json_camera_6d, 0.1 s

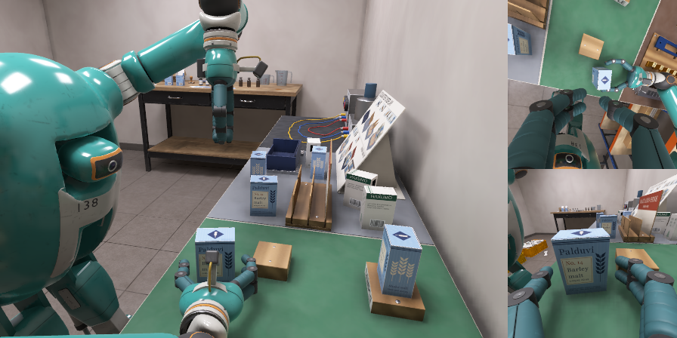R -57 172 580, 3 -17 98, 100 1 -3, 92, tips 0 -68 146, 12 41 148, -12 41 148. L -58 -63 606, 0 99 15, 4 15 -99, 18, tips 0 18 145, 12 -16 146, -12 -16 147. Base. Camera 411, 1 -94 -35
{"right": {"position": [-0.057, 0.172, 0.580], "rotation": [0.005, -0.985, -0.172, 0.999, 0.011, -0.032], "gripper": 0.092, "thumb": [0.000, -0.068, 0.146], "index": [0.012, 0.041, 0.148], "middle": [-0.012, 0.041, 0.148]}, "left": {"position": [-0.058, -0.063, 0.606], "rotation": [0.999, -0.007, 0.035, 0.035, 0.145, -0.989], "gripper": 0.018, "thumb": [0.000, 0.018, 0.145], "index": [0.012, -0.016, 0.146], "middle": [-0.012, -0.016, 0.147]}, "base": [0.000, 0.000, 0.000]}

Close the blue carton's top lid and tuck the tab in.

{"right": {"position": [-0.058, 0.168, 0.541], "rotation": [0.004, -0.985, -0.173, 0.999, 0.010, -0.031], "gripper": 0.120, "thumb": [0.000, -0.075, 0.146], "index": [0.012, 0.061, 0.146], "middle": [-0.012, 0.061, 0.146]}, "left": {"position": [-0.058, -0.062, 0.605], "rotation": [0.999, -0.007, 0.034, 0.035, 0.149, -0.988], "gripper": 0.018, "thumb": [0.000, 0.018, 0.145], "index": [0.012, -0.016, 0.146], "middle": [-0.012, -0.016, 0.146]}, "base": [0.000, 0.000, 0.000]}
